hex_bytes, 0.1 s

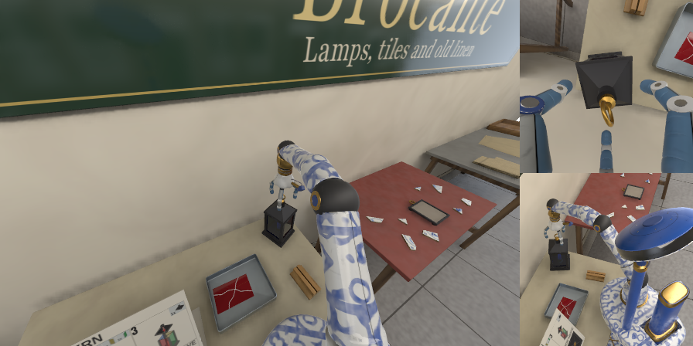R 103 565 586, 0 100 -1, -97 0 -22, 109, tips 0 -63 147, 54 31 147, -55 32 147. Base. Camera 826, 0 58 81, 100 0 0

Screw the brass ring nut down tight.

80081B7EF80080080039C800800800800800800800800800800800800
